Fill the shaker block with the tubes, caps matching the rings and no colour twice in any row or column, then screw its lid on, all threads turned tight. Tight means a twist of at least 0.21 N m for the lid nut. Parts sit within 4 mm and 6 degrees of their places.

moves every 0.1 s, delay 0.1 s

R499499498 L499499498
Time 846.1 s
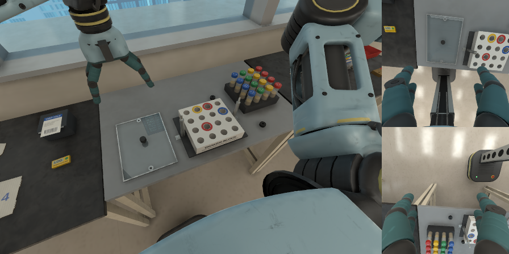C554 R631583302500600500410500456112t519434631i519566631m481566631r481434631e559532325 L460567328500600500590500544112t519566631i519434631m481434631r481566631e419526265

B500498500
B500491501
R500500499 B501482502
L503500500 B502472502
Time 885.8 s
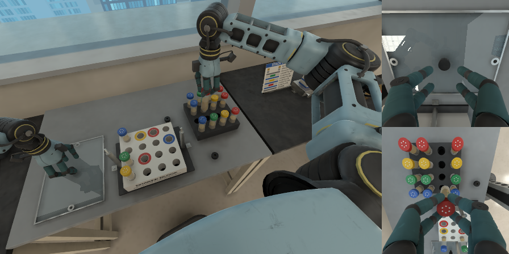C554 R515597359500600501532500405004t519492629i519511630m481514630r481488630e584553322 L389641307500600500470500595043t519529631i519470631m481470631r481530631e384554237

R438506467t499506497i500486494m500486494r500515493
R438511467t499508496i500484492m500484493r500516492
R438512467m500483492r500517491
R438513467e445502507
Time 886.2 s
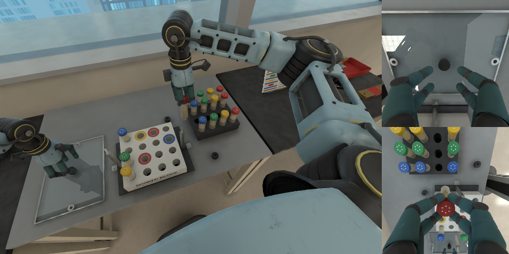C554 R494599348501600500532500405004t519491629i519511630m481514630r481488630e569554328 L389641307500600500470500595043t519529631i519470631m481470631r481530631e384554237

R438513468e445500503
R438513468e442502499 Le500502501
R438513468
R439512468
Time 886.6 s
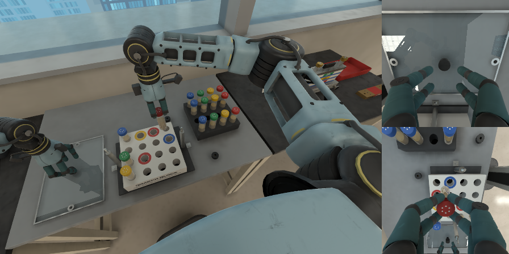C554 R473603338501600500532500405004t519491629i519511630m481514630r481488630e551554330 L390640307500600500470500595043t519529631i519470631m481470631r481530631e384554237

R439513468
R440513468
R443513470
R453510475
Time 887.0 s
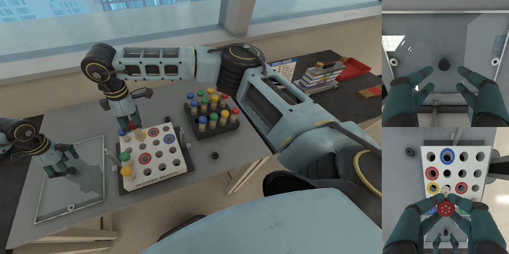C554 R452608328501600500532499405004t519491629i519511630m481514630r481488630e531556326 L390641307500600500470500595043t519529631i519470631m481470631r481530631e384554237

R464507481
R479504489
hold
Rt499506497i500487494m500486494r500515494
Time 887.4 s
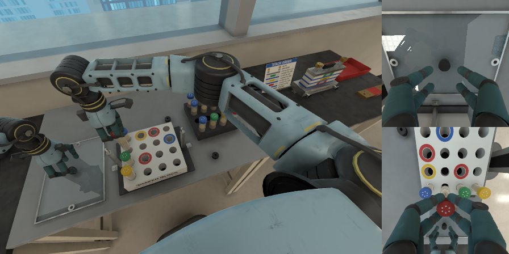C554 R440611322501600500532500405004t519491629i519511630m481514630r481488630e517557320 L390641307500600500470500595043t519529631i519470631m481470631r481530631e385554237

Rt499505498i500489495m500489495r500512495
hold
Rm500489496
hold
hold
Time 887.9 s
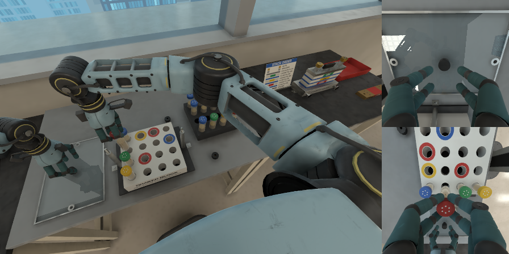C554 R440611322500600500532500405004t519491629i519511630m481514630r481487630e516557319 L390641307500600500470500595043t519529631i519470631m481470631r481530631e384554237

R503499500
hold
hold
hold
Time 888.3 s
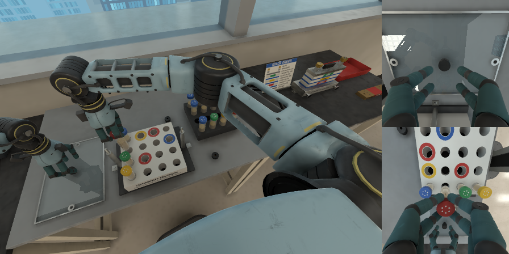C554 R440611322500600500532500405004t519491629i519511630m481514630r481487630e517557319 L390641307500600500470500595043t519529631i519470631m481470631r481530631e384554237

hold
R503509500
R505520501
R505533502
R504539502
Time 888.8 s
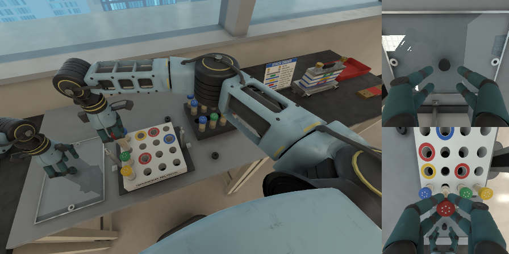C554 R441613323500600500532500405004t519491629i519511630m481514630r481487630e517558320 L390641307500600500470500595043t519529631i519470631m481470631r481530631e385554237

R503536501i500488495m500487495r500513495
R503529500t500507497i500486494m500486494r500515493
R502517500t500508496i500485493m500484493r500517492
Rt499509496i500484492m500483492r500518492
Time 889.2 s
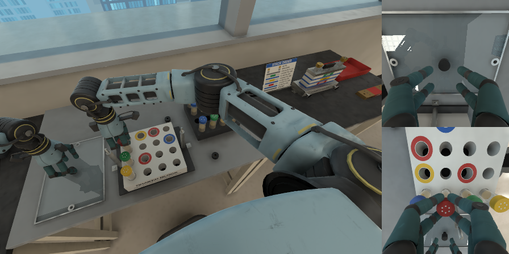C554 R441625323500600500532500405004t519491629i519511630m481514630r481487630e518564319 L390641307500600500470500595043t519529631i519470631m481470631r481530631e385554237

Rt499505498i500489496m500489496r500512495
hold
hold
R502498500t499504499i500491496m500491497r500510496
R502495500t499496501i500500499m500499499r500502499
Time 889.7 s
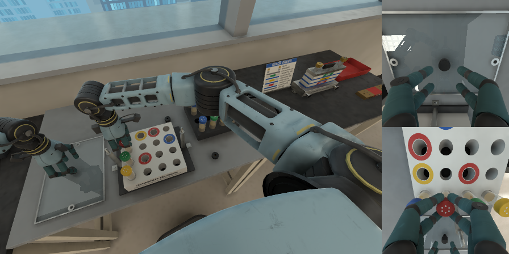C554 R441628323500600500532500405005t519490630i519511630m481514630r481487630e518565319 L390641307500600500470500595043t519529631i519470631m481470631r481530631e385554237

R503486500t499488501i500509500m500507500r500492500
R505476501t500486501i500513501m500510501r500489501
R513472508t500487501i500513501m500511501r500488501
R523473517t500494501m500507501r500493501
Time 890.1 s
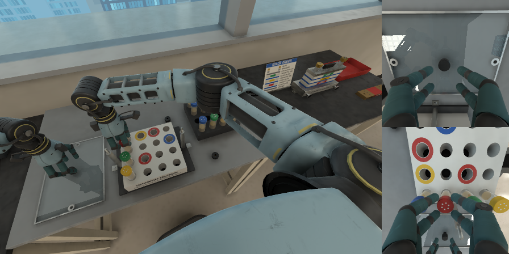C554 R442623324500600500532500405025t519479631i519520631m481520631r481480631e518563320 L390641307500600500470500595043t519529631i519470631m481470631r481530631e385554237

R537483528t500498500i500503500m500503500r500497500
R548492537
R555500542
R557502543
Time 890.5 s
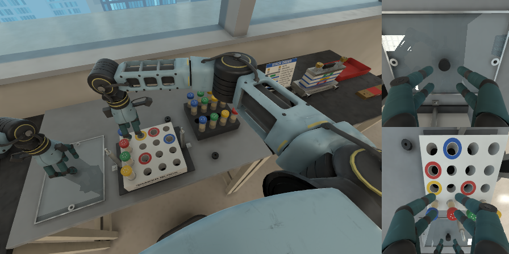C554 R454617333500600500532501405034t519475631i519525631m481525631r481475631e528560325 L390641307500600500470500595043t519529631i519470631m481470631r481530631e385554237

R557503543
R557502544
R557502544
R557502544
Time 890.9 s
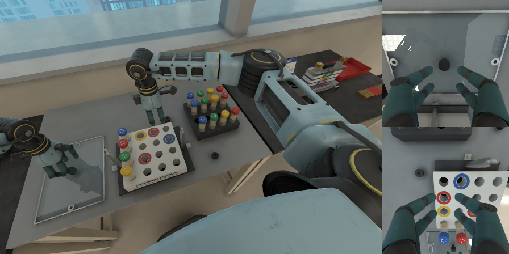C554 R472618347500600500532500405034t519475631i519525631m481525631r481475631e545560329 L390641307500600500470500595043t519529631i519470631m481470631r481530631e384554237

R557503544
R557503544
R556502543
R553502540
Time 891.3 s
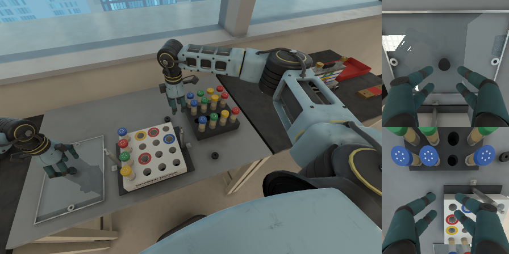C554 R491619362500600500532500405034t519475631i519525631m481525631r481475631e559560329 L390640307500600500470500595043t519529631i519470631m481470631r481530631e384554237

R544502533
R534501525
R520500515
R510500507
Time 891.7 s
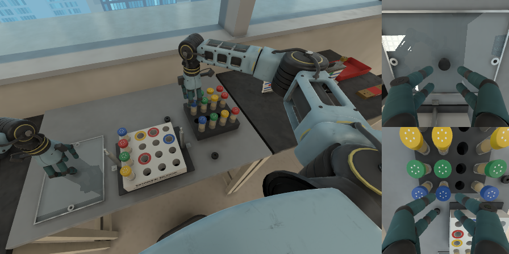C554 R506620373500600500532500405034t519475631i519525631m481525631r481475631e567560328 L389640307500600500470500595043t519529631i519470631m481470631r481530631e384554237

R503500501
hold
hold
hold
hold
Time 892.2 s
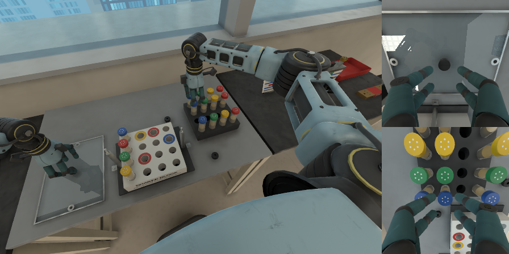C554 R507620374500600500532500405034t519475631i519525631m481525631r481475631e568560328 L389640307500600500470500595043t519529631i519470631m481470631r481530631e384554237

R499499498
hold
hold
hold
hold
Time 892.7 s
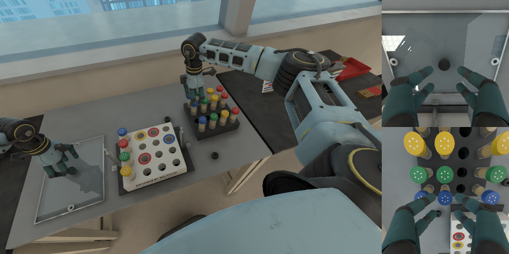C554 R507620374500600500532500405034t519475631i519525631m481525631r481475631e568560328 L389640307500600500470500595043t519529631i519470631m481470631r481530631e384554237

hold
R501509499t500505500i500495500m500496500r500505500
R502517500
R503522500t500505500i500495500m500496500r500505500
R502518500t500505500i500495500m500496500r500505500
R501512499t500505500i500495500m500496500r500505500
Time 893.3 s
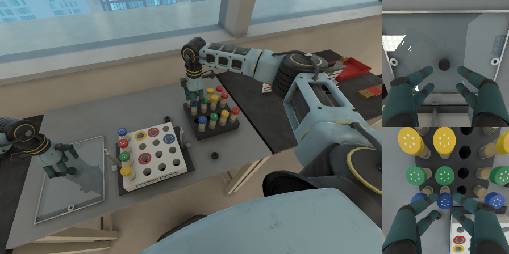C554 R507625374500600500532500405025t519480631i519521631m481521631r481479631e568562328 L389640307500600500470500595043t519529631i519470631m481470631r481530631e384554237

Rt500505500i500495500m500496500r500505500
Rt500505500i500495500m500496500r500505500
R501500499t500505500i500495500m500496500r500505500
Rt500503500i500499500m500496500r500505500
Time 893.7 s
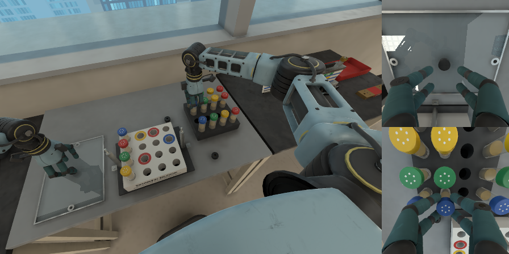C554 R507628374500600500532500405014t519485631i519516631m481517631r481485631e568563328 L389640307500600500470500595043t519529631i519470631m481470631r481530631e384554237

R501498499t500499500m500498500r500501500
R500489499t500505498i500491497m500493498r500507497
R500477499t500509496i500485494m500487495r500513494
R499463497t500510496i500485494r500514494
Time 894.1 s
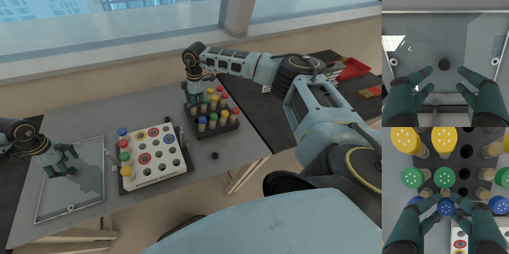C554 R507625374500600500532500405009t519488631i519513631m481515631r481487631e568562328 L389641307500600500470500595043t519529631i519470631m481470631r481530631e384554237

R496455491
R488461477m500488495e500483501
R479474463t499508496i500486493m500486494r500515493
R472487450t499509496i500484492m500484493r500517492
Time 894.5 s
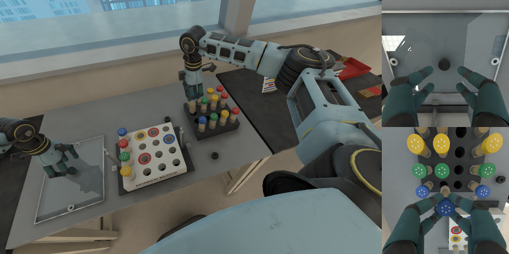C554 R505613370500600501532501405007t519490630i519513631m481514631r481488631e569558328 L389640307500600500470500595043t519529631i519470631m481470631r481530631e384554237

R468495442t499510495i500482491m500483492r500518491
R466498439i500482492
R464500437
R464500437
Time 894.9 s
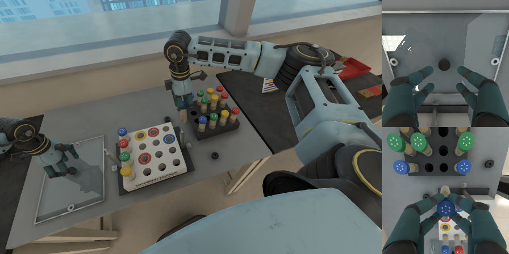C554 R494611352500600501532501405005t519490629i519512630m481513630r481488630e568557328 L389641307500600500470500595043t519529631i519470631m481470631r481530631e384554237

R464500437
R464499437
R465499437
R465499437
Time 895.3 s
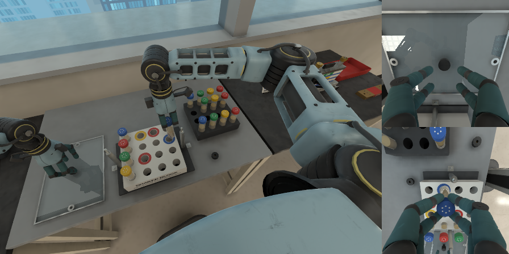C554 R481611332500600501532501405005t519490629i519512630m481513630r481488630e559557330 L390641307500600500470500595043t519529631i519470631m481470631r481530631e384554237

R465500437
R465500439e455498496
R467499442
R473499452
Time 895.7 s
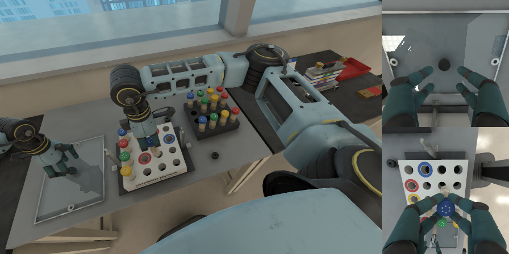C554 R469611312500600501532501405005t519490629i519512630m481513630r481488630e545557329 L390640307500600500470500595043t519529631i519470631m481470631r481530631e384554237

R480499463
R489499478
R496499489t500506498i500488495m500489496r500512495
hold
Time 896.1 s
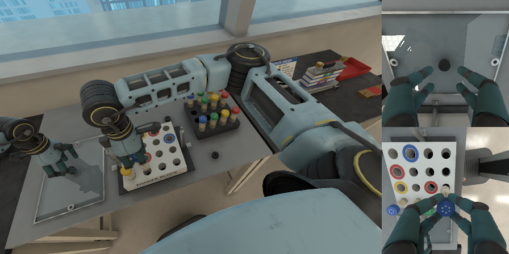C554 R462610301501600501532500405005t519490629i519512630m481513630r481488630e534556327 L390640307500600500470500595043t519529631i519470631m481470631r481530631e384554237

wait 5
R502500500
hold
R502500500
hold
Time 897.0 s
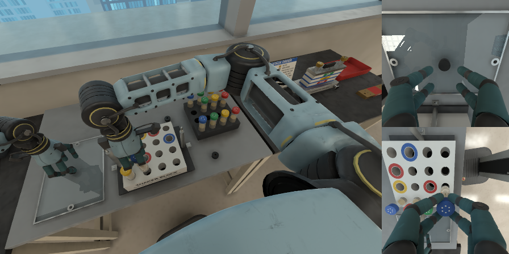C554 R462610300500600500532500405006t519490630i519512630m481514630r481488631e534556327 L390640307500600500470500595043t519529631i519470631m481470631r481530631e384554237

hold
R503509500
R504519501
R504532502
R504538501
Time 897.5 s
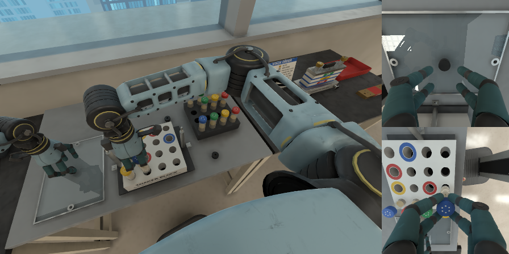C554 R463614301500600500532500405006t519490630i519512630m481514630r481488631e534557327 L390640307500600500470500595043t519529631i519470631m481470631r481530631e384554237

R503536501t499507497i500487495m500488495r500514494
R503529500t499508496i500485493m500486494r500515493
R502517500t499510496i500483492m500484493r500517492
Ri500482492r500518492
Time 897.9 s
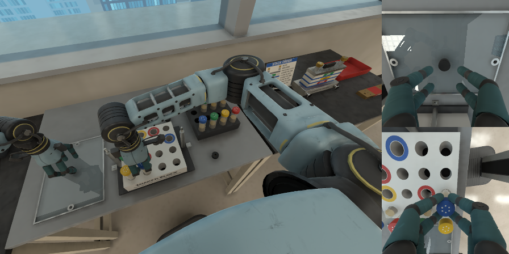C554 R463626301500600500532500405006t519490630i519512630m481513630r481488630e535563327 L390640307500600500470500595043t519529631i519470631m481470631r481530631e384554237

Rm500484493
Rt499508496i500485493m500486494r500515493
Rt499506498i500488495m500489496r500512495
hold
Rt499504498i500490496m500491496r500510496
R502498500t500497499i500499498m500499498r500501498
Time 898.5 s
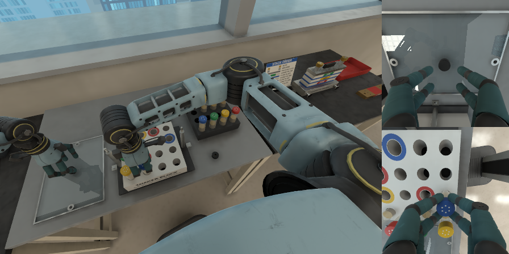C554 R463627301500600500532500405006t519490630i519512630m481513630r481488630e535564327 L390640307500600500470500595043t519529631i519470631m481470631r481530631e384554237

R502491500t500489500i500509500m500508500r500491500
R502480500t500487501i500512501m500511501r500488501
R506472506t499487501i500513501m500511502r500488501
R513469516t499494501i500507501m500507501r500493501
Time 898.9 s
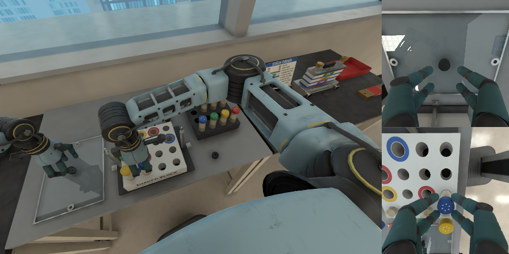C554 R463623301500600500532500405025t519479631i519520631m481521630r481480631e535563327 L390640307500600500470500595043t519529631i519470631m481470631r481530631e384554237

R523473531t500498500i500503500m500502500r500497500
R533480544
R539487553
R542491557
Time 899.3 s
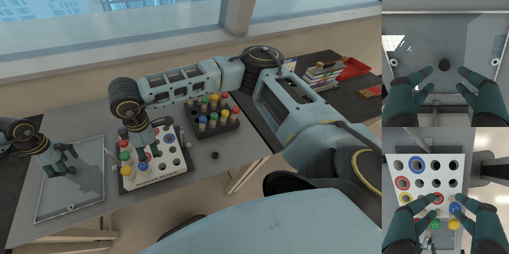C554 R473614314500600500532500405033t519475631i519525631m481524631r481475631e548558330 L390640307500600500470500595043t519529631i519470631m481470631r481530631e384554237

R542493558
R543495558
R543497558
R543499558
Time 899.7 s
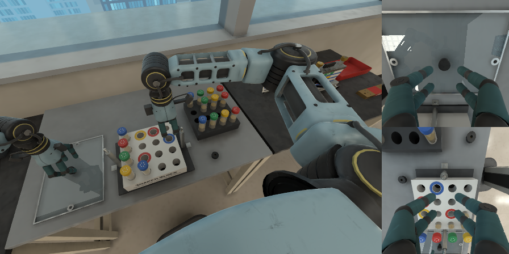C554 R485612331500600500532500405033t519475631i519525631m481524631r481475631e560557330 L389640307500600500470500595043t519529631i519470631m481470631r481530631e384554237

R542502558
R542505558e525499494
R542508557e519500495
R542511557e514501496
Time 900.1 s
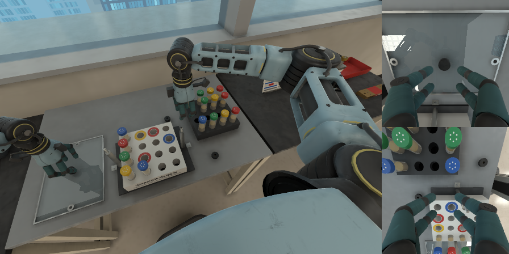C554 R499614350500600499532500405033t519475631i519525631m481524631r481475631e571558327 L389640307500600500470500595043t519529631i519470631m481470631r481530631e384554237

R541513556e510503497
R539513555
R535511549
R529509540
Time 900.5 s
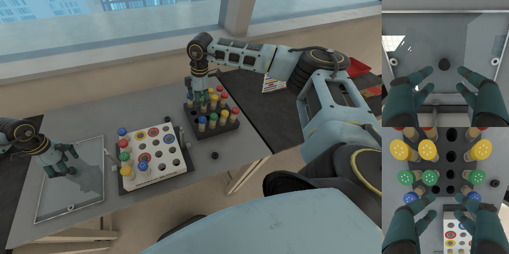C554 R514618371500600499532499405033t519475631i519525631m481524631r481475631e576558326 L389640307500600500470500595043t519529631i519470631m481470631r481530631e384554237

R520506527
hold
hold
hold
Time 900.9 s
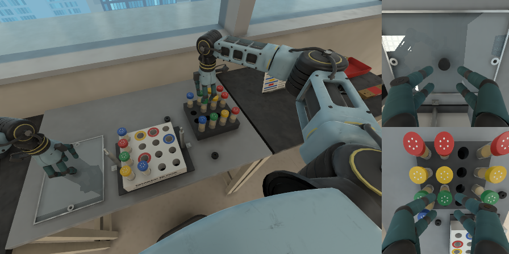C554 R519620378500600500532500405033t519475631i519525631m481524631r481475631e575559326 L389640307500600500470500595043t519529631i519470631m481470631r481530631e384554236

hold
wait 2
R499499499
R499499498
hold
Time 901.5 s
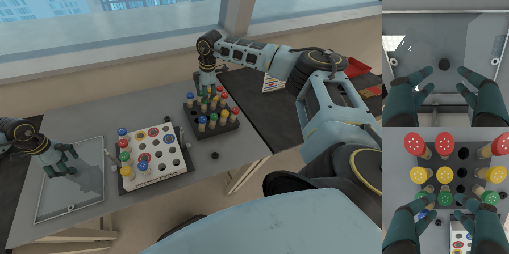C554 R519620378500600500532500405033t519475631i519525631m481524631r481475631e575559326 L389640307500600500470500595043t519529631i519470631m481470631r481530631e384554237

hold
hold
R502509500t500504500i500495500m500496500r500505500
R503518500
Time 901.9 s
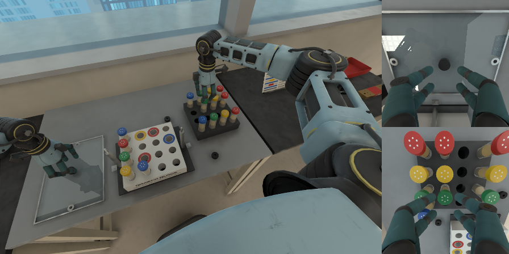C554 R519620378500600500532500405033t519475631i519525631m481524631r481475631e575559326 L389640307500600500470500595043t519529631i519470631m481470631r481530631e384554237

R503522500t500504500i500495500m500496500r500505500
R501519500t500504500i500495500m500496500r500505500
R500511499t500504500i500495500m500496500r500505500
R500505499t500504500i500495500m500496500r500505500
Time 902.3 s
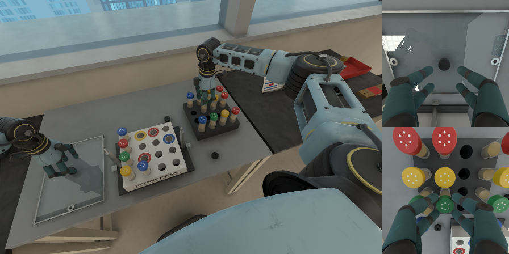C554 R519627378500600500532500405022t519481631i519519631m481519631r481481631e575561326 L389640307500600500470500595043t519529631i519470631m481470631r481530631e384554236

Rt500504500i500495500m500496500r500505500
Rt500504500i500495500m500496500r500505500
R501500499t500504500i500498500m500496500r500505500
R500499499t500499500i500500499m500496500r500499500
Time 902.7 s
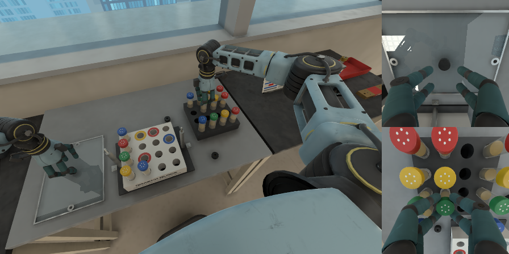C554 R519627378500600500532500405014t519485631i519515631m481515631r481486631e575562326 L389640307500600500470500595043t519529631i519470631m481470631r481530631e384554237

R500490499t500501500i500497499m500499500r500502499
R500478498t500505498i500489496m500493497r500509496
R498463497t500510496i500484494m500488495r500516493
R494455494m500488495r500515494
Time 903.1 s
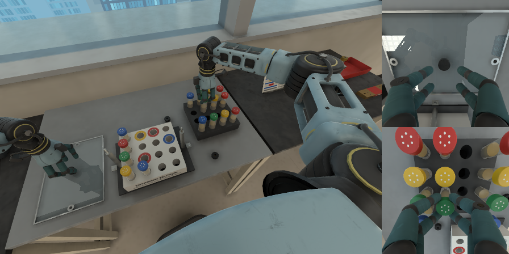C554 R519624378500600500532500405011t519486631i519513631m481513631r481487631e575561326 L389640307500600500470500595043t519529631i519470631m481470631r481530631e384554236

R483461484i500487495
R470473474t499508497i500485494m500488495r500515494
R458486465t499509497i500483493m500486494r500516493
R451494459t499510496i500481491m500484492r500518491
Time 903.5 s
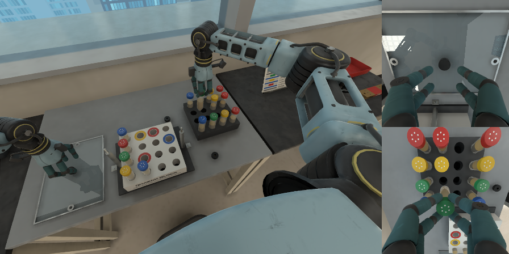C554 R511611372500600501532501405008t519488630i519512631m481512630r481489630e573557327 L389640307500600500470500595043t519529631i519470631m481470631r481530631e384554237

R447498457e472497507
R446499455
R446499455m500485493r500517492
R447499455
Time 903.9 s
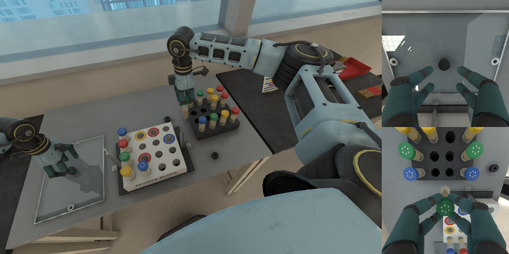C554 R495611360500600501532500405008t519488630i519512631m481511630r481489630e567556328 L390640307500600500470500595043t519529631i519470631m481470631r481530631e384554237

R447499456t500508497i500485493m500488495r500515494
R447499455t500507498i500487495m500490496r500513495
R447498455t500506498m500491496r500512495
R447498455t499507497i500486494m500490495r500514494
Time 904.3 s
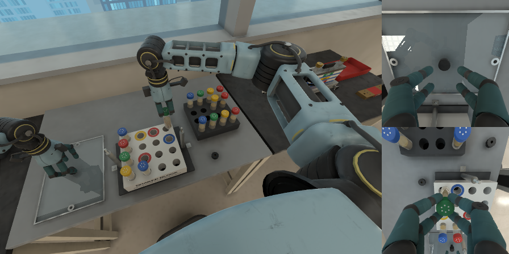C554 R477611345501600500532500405008t519488630i519512631m481511630r481488631e554556330 L390640307500600500470500595043t519529631i519470631m481470631r481530631e384554237

R449498457t499508497i500484493m500488495r500516493
R452499459t499509496i500482492m500486494r500517492
R460499466t499510496i500481491m500485493r500518491
R470499474
